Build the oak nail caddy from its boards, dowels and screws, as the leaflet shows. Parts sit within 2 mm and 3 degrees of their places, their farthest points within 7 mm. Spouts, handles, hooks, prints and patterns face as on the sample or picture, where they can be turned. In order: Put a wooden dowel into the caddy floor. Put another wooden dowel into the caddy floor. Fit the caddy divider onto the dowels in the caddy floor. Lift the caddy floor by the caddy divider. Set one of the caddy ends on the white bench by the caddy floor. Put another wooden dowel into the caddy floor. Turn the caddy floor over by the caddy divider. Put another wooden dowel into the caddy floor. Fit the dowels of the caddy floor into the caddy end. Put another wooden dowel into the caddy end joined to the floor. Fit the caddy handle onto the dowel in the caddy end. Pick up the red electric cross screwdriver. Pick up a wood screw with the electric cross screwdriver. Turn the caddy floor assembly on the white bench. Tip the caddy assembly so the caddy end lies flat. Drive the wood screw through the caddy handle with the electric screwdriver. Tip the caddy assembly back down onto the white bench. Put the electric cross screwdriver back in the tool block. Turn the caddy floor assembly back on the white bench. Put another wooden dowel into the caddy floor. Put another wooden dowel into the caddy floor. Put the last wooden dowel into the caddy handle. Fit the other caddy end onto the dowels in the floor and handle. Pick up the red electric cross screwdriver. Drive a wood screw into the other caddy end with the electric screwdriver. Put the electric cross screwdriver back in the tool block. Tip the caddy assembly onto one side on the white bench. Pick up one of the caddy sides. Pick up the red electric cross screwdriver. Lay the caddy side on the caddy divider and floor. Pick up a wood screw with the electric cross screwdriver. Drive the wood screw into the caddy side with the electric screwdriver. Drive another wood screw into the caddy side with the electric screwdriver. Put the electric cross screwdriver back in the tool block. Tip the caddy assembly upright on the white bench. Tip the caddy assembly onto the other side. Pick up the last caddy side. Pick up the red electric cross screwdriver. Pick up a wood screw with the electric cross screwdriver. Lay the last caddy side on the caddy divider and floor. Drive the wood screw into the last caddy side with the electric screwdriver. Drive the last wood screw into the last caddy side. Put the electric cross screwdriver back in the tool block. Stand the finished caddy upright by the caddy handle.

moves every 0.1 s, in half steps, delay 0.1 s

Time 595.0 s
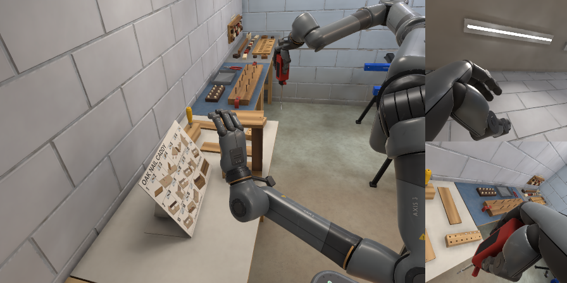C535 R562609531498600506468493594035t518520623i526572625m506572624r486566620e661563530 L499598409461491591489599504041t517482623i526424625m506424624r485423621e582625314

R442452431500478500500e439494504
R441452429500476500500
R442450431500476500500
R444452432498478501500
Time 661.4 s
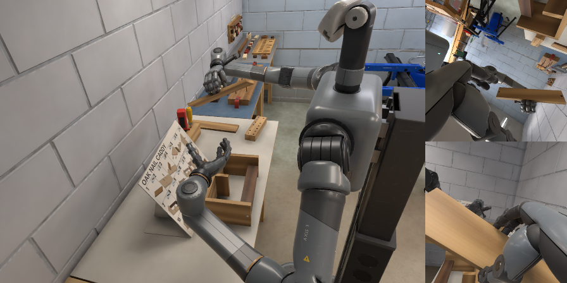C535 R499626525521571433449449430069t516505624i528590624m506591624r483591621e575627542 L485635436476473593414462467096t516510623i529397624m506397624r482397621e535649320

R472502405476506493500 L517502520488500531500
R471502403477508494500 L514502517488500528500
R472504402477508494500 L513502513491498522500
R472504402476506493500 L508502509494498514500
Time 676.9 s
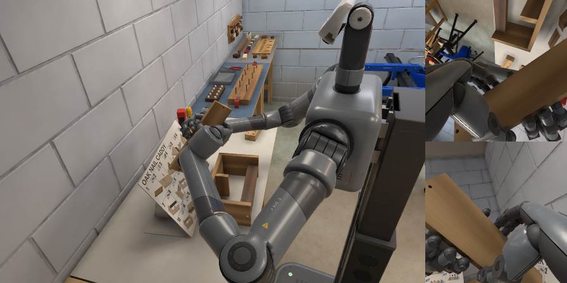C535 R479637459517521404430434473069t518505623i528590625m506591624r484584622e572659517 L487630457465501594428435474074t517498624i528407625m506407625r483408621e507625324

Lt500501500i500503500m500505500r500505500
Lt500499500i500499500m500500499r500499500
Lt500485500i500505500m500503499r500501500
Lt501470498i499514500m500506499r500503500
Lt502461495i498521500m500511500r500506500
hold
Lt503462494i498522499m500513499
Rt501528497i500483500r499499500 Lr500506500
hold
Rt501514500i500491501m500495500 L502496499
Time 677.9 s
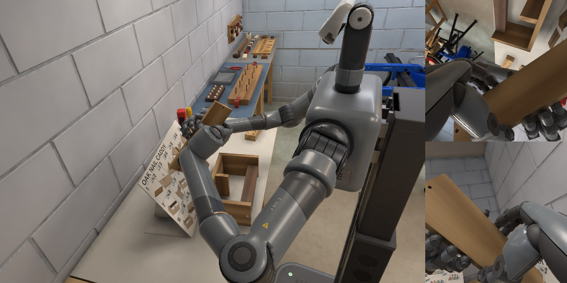C535 R479637459517521404430434473069t517505623i528591625m506591624r484585622e572659517 L487630457465501594428435474069t516495624i527410625m506410625r483409621e507625324

Rt501500500i500500501m500499500r500499500 L502488499
Rt500499500i500501500m500501500r500501500 L503472501
Rt499499500i500501500m500502500r500503500 L501454502
Rt499498500i500501500m500502500r500504500 L500438500
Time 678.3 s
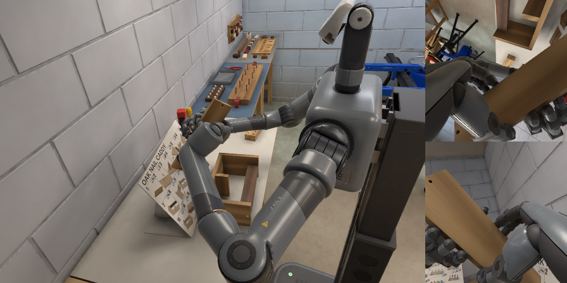C535 R479637459517521404430434473073t518504623i528594625m506593624r484585622e572659517 L487626457465501594428436474069t519494624i528409625m506409624r484410621e506624324

Rt500497500i500499500m500501500r500504500 L497426499
Rt500490500i500502501m500506500r499511500 L497424499t496464494i498526499m500514499r500506500
R504504503t500487499i500501501m500512500r499513500 L496428500
R502502508t500487498i500502500m500512500r499514500 L496442500
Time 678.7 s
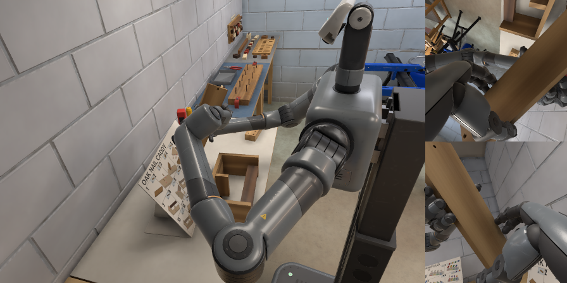C535 R479637460517521404430434474091t517494623i529603624m506601624r483596622e572659517 L487609457465501594428436474069t518494624i528407625m506409625r484411621e502616325

R497496517m500506500r499510499 L500464500
R495494531i500503499r499506499 L500482500
R492490546i500501500 L500492500
R490488556
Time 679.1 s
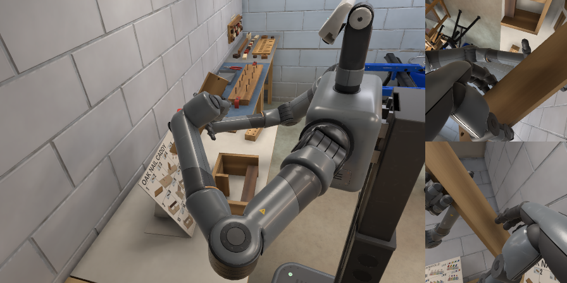C535 R478635466517521404430434473096t517487622i529607623m506608624r482606621e571657519 L487604457465501594428436474069t516494624i528408625m506409625r484411621e501613326

R490486556r500501500
R492488548
R495492531
R497496517
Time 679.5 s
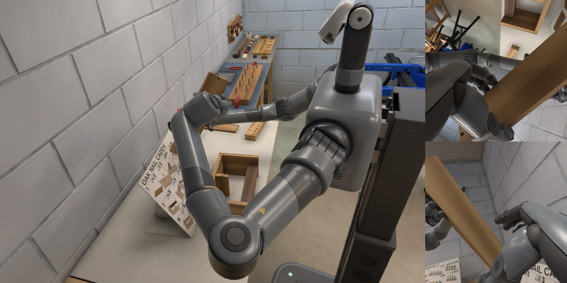C535 R476633476517521404430434473096t517487621i529606623m506608624r482607621e569653522 L487604457465501594428435474069t516494624i528408625m506409625r484411621e501613326

hold
hold
hold
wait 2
B505500500
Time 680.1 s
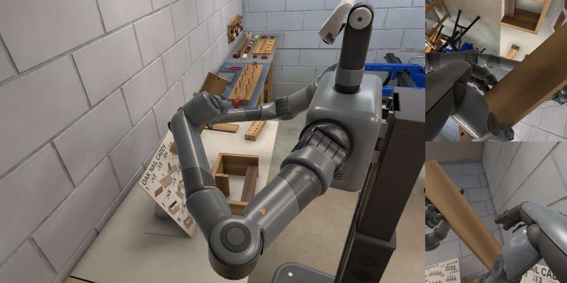C535 R476633477517521404430434473096t517487621i529606623m506608624r482607621e568653522 L487604457465501594428435473069t516494624i528408625m506409625r484411621e501613326

B516500500
B527500500
B529500500
Lt502463494 B520500500
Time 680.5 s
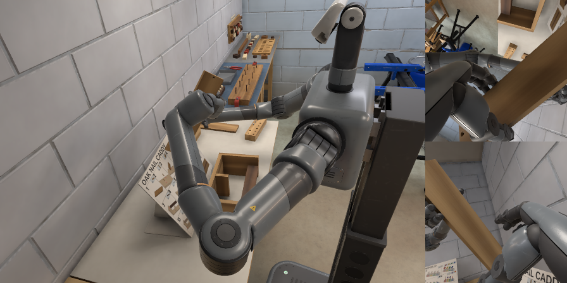C535 R470632480517521404430434473096t517487621i529606623m506608624r482607621e563653525 L481604460465500594429435473069t516494624i528408625m506409625r484411621e496613329

hold
hold
hold
hold
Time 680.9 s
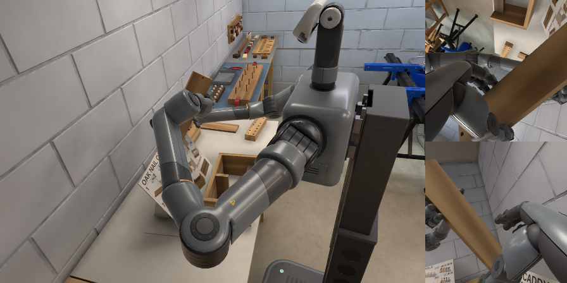C535 R464634483517521404430434473096t517487621i529606623m506608624r482607621e558653527 L475605463465501594428436474069t516494624i528408625m506409625r484411621e491613331

hold
hold
hold
hold
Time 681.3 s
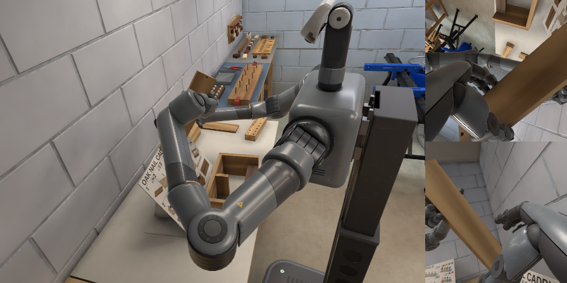C535 R465633482517521404430434473096t517487621i529606623m506608624r482607621e558653527 L476605462465501594428436474069t516494624i528408625m506409625r484411621e491613331

hold
hold
Lt503463494
hold
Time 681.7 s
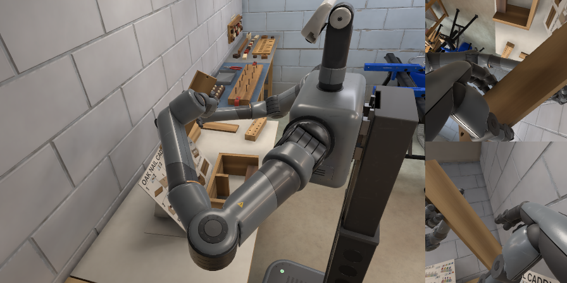C535 R466633482517521404430434473096t517487621i529606623m506608624r482607621e558653527 L478604461465500594428435473069t516494624i528408625m506409625r484411621e491613331

hold
hold
hold
R504498503501504502500t500513502i500495501m500494500r500495500
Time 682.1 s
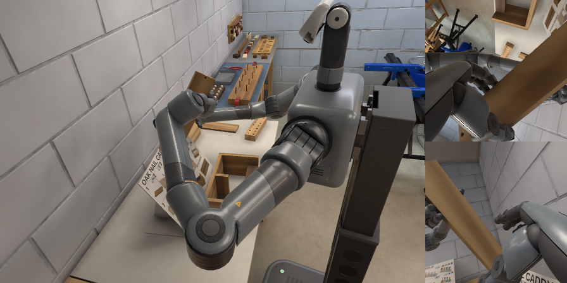C535 R466633482517521404430434473096t517487621i529606623m506608624r482607621e558653527 L477604462465501594428436474069t517494624i528408625m506409625r484411621e491613331

R500502509499508503500t500518502i499490501m500489500r501489500
R498506519498516505500t500511502i499489501m500487501r501488500
R499506525498522510500t500507500i499488500m500487500r501488500
R500506531497528513500t500505500i500498500m500499500r501494500
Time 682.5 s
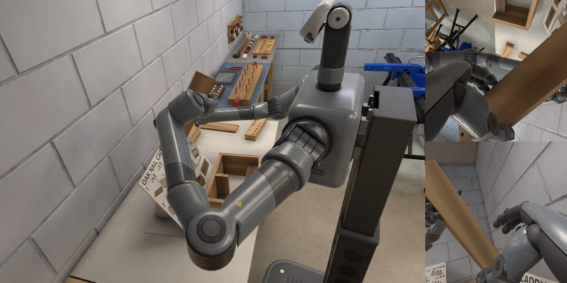C535 R465634485508521402430432480078t517501624i528595625m506596625r483596621e561654527 L477604462465501594428436474069t517494624i528408625m506409625r484411621e491613331

R501508533497532513500t500515500i500495501m500499500r500496500
R501508533497534513500t499501500i500498500m500497500r500498500
R499508534499536512500t500507500i500494500r500498500
R498510537500536509500t500494500i500499500
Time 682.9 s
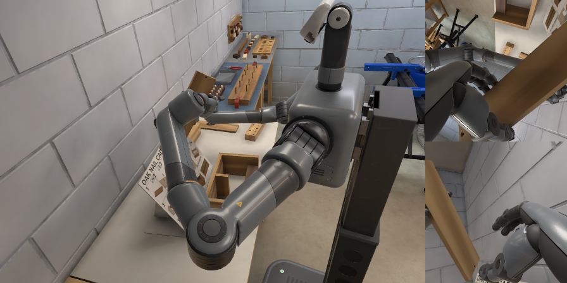C535 R464635493478518404435424500064t517509624i527589625m506590625r484590621e572661525 L477604462465501594428435474069t517494624i528408625m506409625r484411621e491613331

R498510537502536508500
R498508537501536506500i500501500
R499508534503534505500
R499510534504534503500
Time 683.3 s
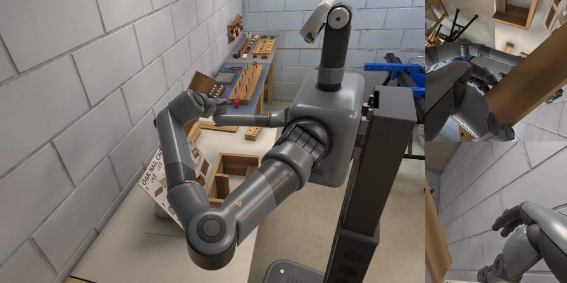C535 R462637501455518412440421515067t517505624i527589625m506589625r484589621e579665522 L477604462465501594428436474069t517494624i528408625m506409625r484411621e491613331

R497510535504536500500
R496508538505536497500
R496508538507536496500e524516477
R494508538508534494500
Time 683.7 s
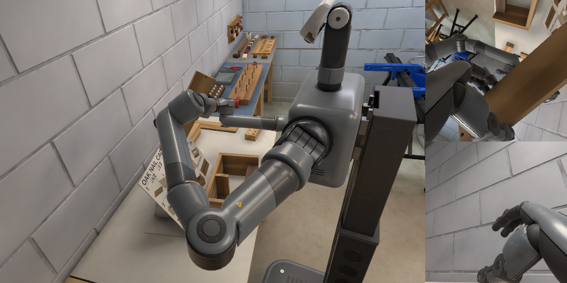C535 R461640511431522431446421528068t517505624i527589625m506589625r484589621e587670516 L477604462465501594428436474069t517494624i528408625m506409625r484411621e491614331

R494508538509534491500
R494508538509534487500
R494508538508532485500
R492506538510530484500
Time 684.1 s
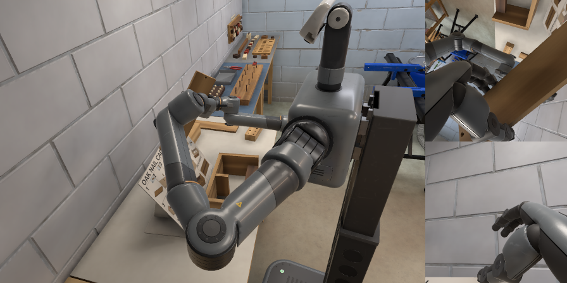C535 R459642519420531449447423536068t517505624i527589625m506589625r484589621e591670517 L477604462465501594428436474069t517494624i528408625m506409625r484411621e491614331

R492506538511528481500
R490506538512524479500
R490504538511522477500
R490504538512522474500
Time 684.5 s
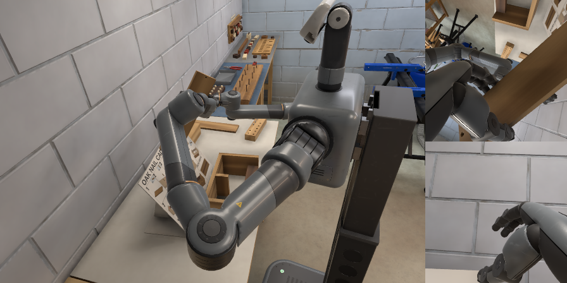C535 R456644529418549471443429541068t517505624i527589625m506589625r484589621e596654536 L477604462465501594428435474069t517494624i528408625m506409625r484411621e491614331

R489506541513520471500
R489506546512518470500
R489506546513516467500
R490508543512512465500
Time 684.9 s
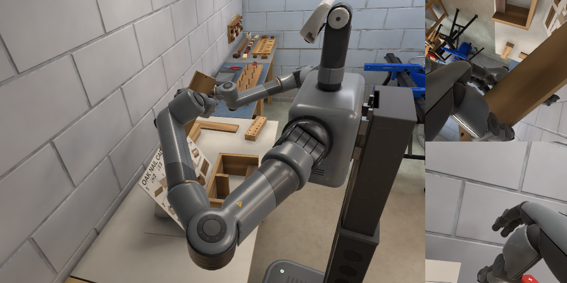C535 R454646538428568486434439544068t517505624i527589625m506589625r484589621e591623552 L477604462465501594428435473069t517494624i528408625m506409625r484411621e491613331

R491508545512510465500
R489508541512508465500
R488506539509504464500
R486506540508500462500
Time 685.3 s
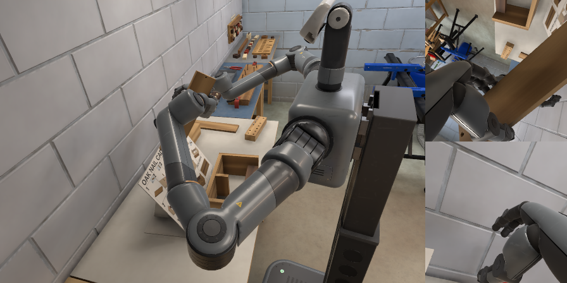C535 R452648548448585496422454544068t517505624i527589625m506589625r484589621e584605555 L477604462465501594428435473069t517494624i528408625m506409625r484411621e491613331

R486506540509500464500
R487506537507498465500e447440488
R486508536507494463500
R486506536506494466500
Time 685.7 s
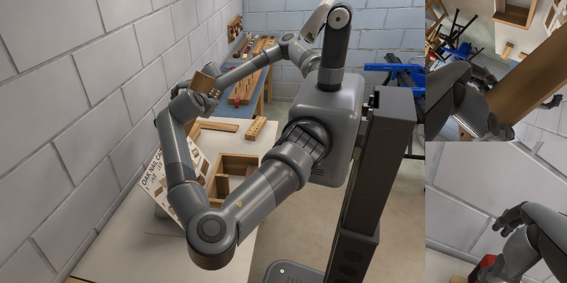C535 R450650556469595500413472541068t517505624i527589625m506589625r484589621e576596553 L477604462465501594428435473069t517494624i528408625m506409625r484411621e491613331

R488512530505494469500
R492522524504494476500
R493532517503496483500
R495540509503498492500
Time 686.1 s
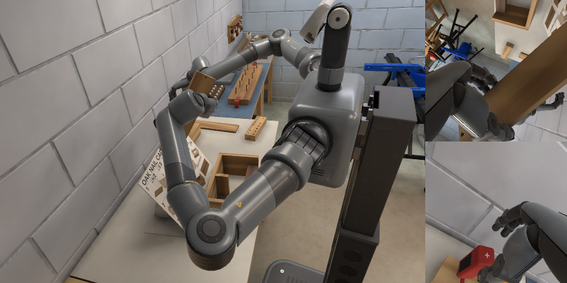C535 R448654562490599502407490536068t517505624i527589625m506589625r484589621e565589550 L477604462465501594428436473069t517494624i528408625m506409625r484411621e491613331

R497540504
R499530503500500500500
R500518500
hold
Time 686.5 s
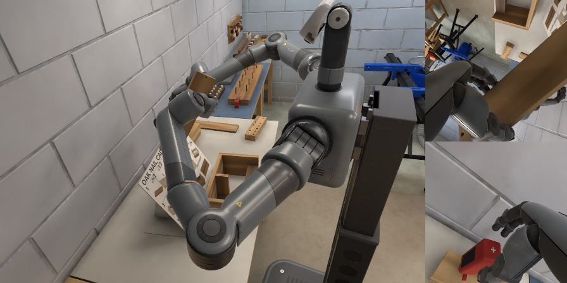C535 R447662563492600502407492535068t517505624i527589625m506589625r484589621e561593549 L477604462465501594428435474069t517494624i528408625m506409625r484411621e491613331

R502502499
hold
hold
R500500500500498500500
R500500500500496500500
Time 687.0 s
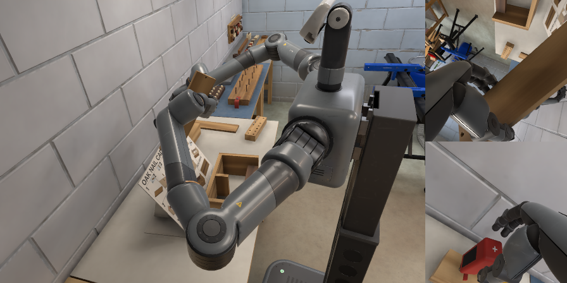C535 R447663563492600502407492535068t517505624i527589625m506589625r484589621e562593549 L477604462465501594428435474069t517494624i528408625m506409625r484411621e491614331

R501502502500492500500
R501504502500488500500
R501506502500486500500
R501506502500484500500e495496498
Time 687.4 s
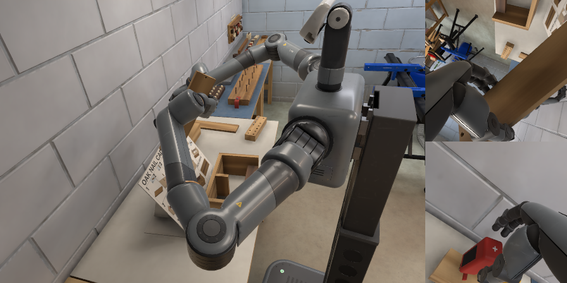C535 R447663564492600502405492529068t517505624i527589625m506589625r484589621e562593549 L477604462465501594428436474069t517494624i528408625m506409625r484411621e491614331

R501506502500484500500
R501506502500484500500
R500508500498482501500
R501508502500482500500
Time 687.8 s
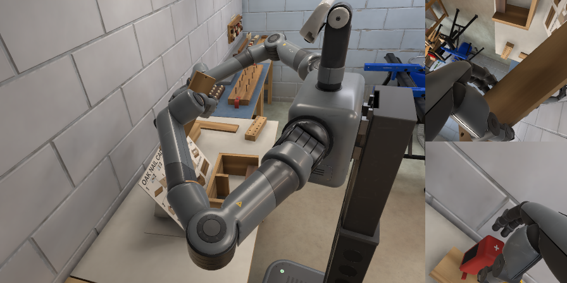C535 R447665564492600501402492518068t517505624i527589625m506589625r484589621e561593549 L477604462465501594428435474069t517494624i528408625m506409625r484411621e491613331

R501508502500484500500
R501510502500486500500
R499516503500488500500
R498524501500492500500
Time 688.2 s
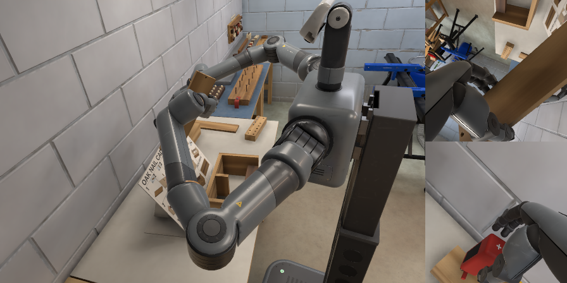C535 R447667564491600500400492505068t517505624i527589625m506589625r484589621e560596549 L477604462465501594428436474069t517494624i528408625m506409625r484411621e491613331

R497534499
R497540499
R498540501e487518495
R498536501e488516495
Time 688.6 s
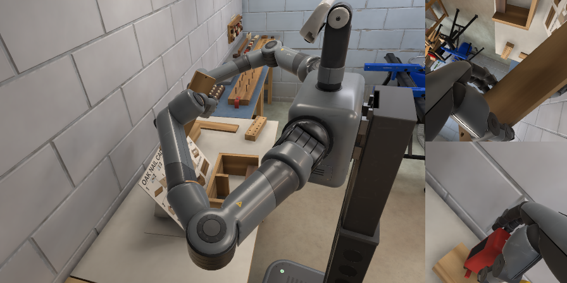C535 R447675564492600499400492502068t517505624i527589625m506589625r484589621e557601548 L477604462465501594428436474069t517494624i528408625m506409625r484411621e491613331

R497528499e491514495
R499524498e494514496
R500514500e496504497
hold
